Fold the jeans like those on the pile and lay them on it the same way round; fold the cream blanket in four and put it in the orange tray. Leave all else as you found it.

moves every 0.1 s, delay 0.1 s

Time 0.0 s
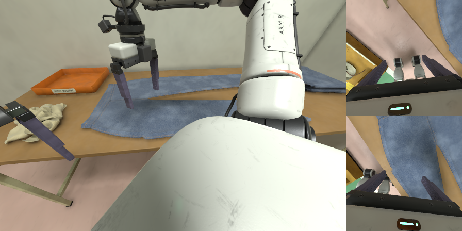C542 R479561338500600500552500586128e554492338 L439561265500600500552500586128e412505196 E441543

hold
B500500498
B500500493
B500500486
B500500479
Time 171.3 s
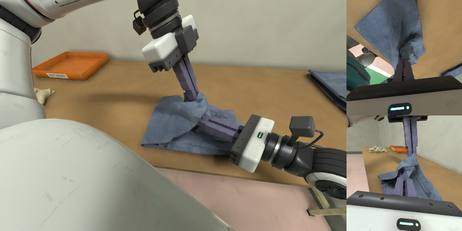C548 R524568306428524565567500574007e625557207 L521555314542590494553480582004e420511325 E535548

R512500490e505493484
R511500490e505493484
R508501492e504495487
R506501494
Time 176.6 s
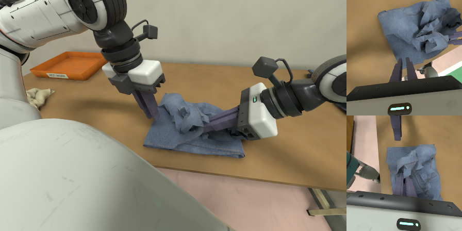C548 R529576303444579526543500590007e618532231 L490573309516599504589488456014e408522321 E535548

R499506499 L507527492497497505500e516495510
R499506500 L505526492497496505500e516497510
R499506500 L504524494498496504500
R500505500 L502520496498497503500
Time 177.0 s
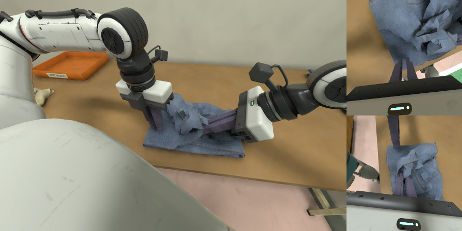C548 R529579303444579526543500590007e618533231 L493584306508600501592493460014e415520325 E535548

R501505500 L501516498498499502500
R501504500 L500513499499500501500
R501504500 L500512500
R501503499 L500510500
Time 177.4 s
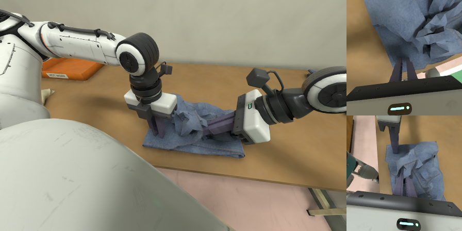C548 R529581303444579526543500590007e618534231 L493591305505600499592495462014e417522327 E535548

R501503500 L500507500
L500505500
R501501500 L500504500
hold
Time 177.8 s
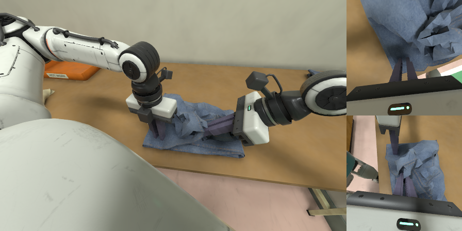C548 R529582303444579526543500590007e618535230 L493593305506600499592494462014e417523327 E535548

hold
hold
R502500500
R505500500
R508500499
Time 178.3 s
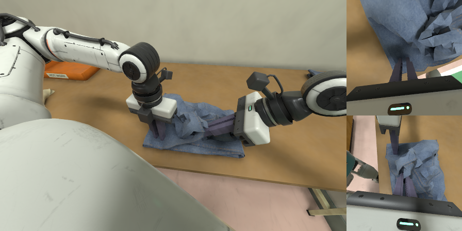C548 R530582303444579526543500590007e618535230 L493593305506600499592494462014e417523327 E535548

R509501499
R510501499
R511501499
R511500499 L499502500500499501500
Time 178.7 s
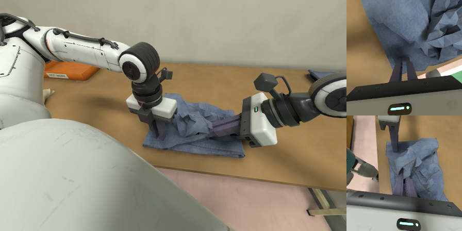C548 R534582302444578526542500591007e620536227 L494593305506600499592494462014e417523327 E535548

R512500500500500499500
R512500500
R511500499
R509500500
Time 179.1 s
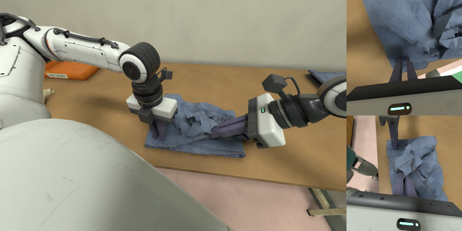C548 R537582302444579526542500591007e621537225 L494593305506600499593494462014e418523327 E535548

R507500500
R505499500
R504499500
hold
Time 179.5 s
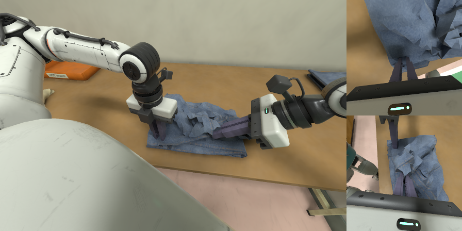C548 R539582302444579526542500591007e621537224 L494593305506600499593494463014e418523327 E535548

hold
hold
L498503500
L498504500
L498504500
L498504500
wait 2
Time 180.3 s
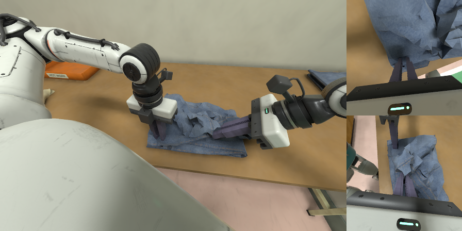C548 R539582302444579526542500591007e621537224 L494594305506600499593494463014e418523327 E535548

hold
R505499501
R506499501
R508499501e501496496
R509499501e502496496
R511499501e503498494
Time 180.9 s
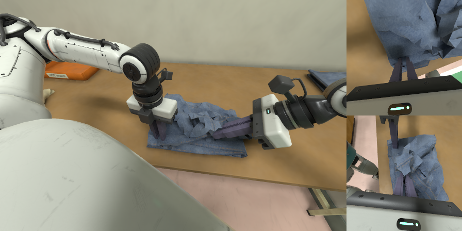C548 R540582301444578526542500591007e622537223 L494594305506600499593494463014e418523327 E535548

R511499500e503499494
R511499500e503499494
R511499500e501498496
R510499501
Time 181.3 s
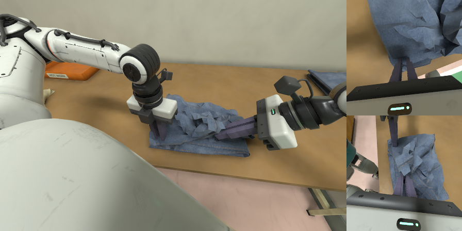C548 R543583301444578526542500591007e623537222 L494594305506600499593494463015e418523327 E535548

R510499501 L497503500
R510499500
R509499500
R508499500
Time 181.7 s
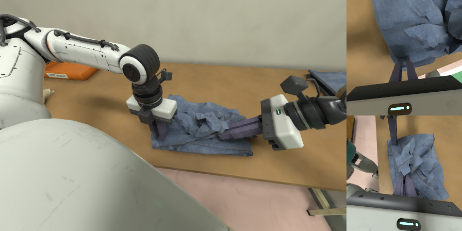C548 R545582301444579526542500591007e623537220 L494594305506600499593494463015e417523327 E535548

hold
hold
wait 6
R503499501500500499505
hold
